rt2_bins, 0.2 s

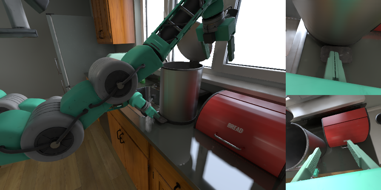R 699 -481 418, 53 -14 -84, -26 -97 0, 82. L 697 -204 30, 63 -28 -72, -45 -89 -5, 0. Base. Camera 93 -601 491, 69 61 -39, 65 -76 -3

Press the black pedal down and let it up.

0 128 128 128 128 128 128 54 128 128 140 128 128 128 255 128 128 128
